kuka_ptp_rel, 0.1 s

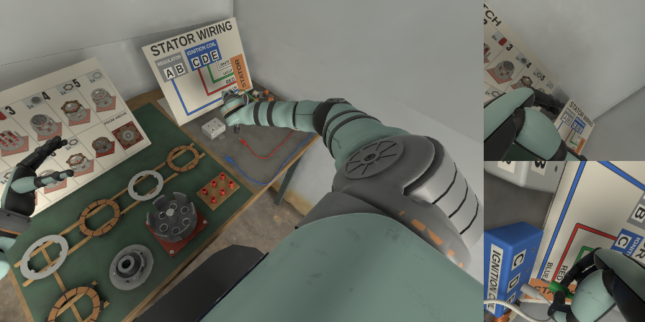R joints 38 53 -53 74 4 -65 47, 586 -492 81, 21 -87 -44, 97 24 0, 1, tips 15 28 90, 16 47 92, 5 37 52. L joints 35 51 -49 111 55 6 99, 470 43 286, -4 -98 17, -99 6 10, 81, tips 13 10 103, 18 -89 104, 3 -89 105. Torso joints 297. Base. Camera 86 -49 634, 40 -39 -83, -65 -76 5

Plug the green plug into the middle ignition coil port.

R: PTP_REL {A1 0.22, A2 -0.93, A3 -0.40, A4 -1.47, A5 -0.96, A6 0.34, A7 0.12}
R: GRIP(0.0)
